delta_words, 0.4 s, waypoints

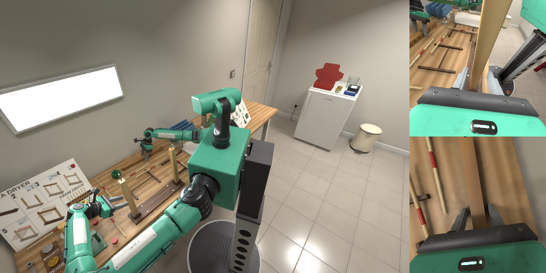R -502 995 1104, -31 91 -29, -68 0 73, 50. L -439 829 585, 58 49 65, 75 0 -66, 46. Base. Camera 1865, -1 59 81, 100 2 0

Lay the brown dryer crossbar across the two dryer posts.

R right 0 tipaway 0 close 46 L right 0 B500500500
